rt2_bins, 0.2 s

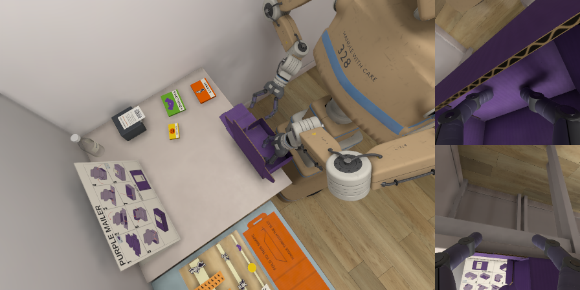R 290 -170 -11, 68 28 -68, -43 90 -5, 70, tips 0 -44 146, 0 43 147. L 367 25 19, 39 -20 -90, 44 90 -1, 37, tips 0 26 146, 0 -28 147. Base. Camera 603 254 971, -7 -34 -94, -92 39 -7

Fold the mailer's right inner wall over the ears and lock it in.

0 134 117 123 144 118 105 110 128 127 128 128 129 128 128 128 128 128 128 128 162 128 129 129 128 128 128 128 128 128
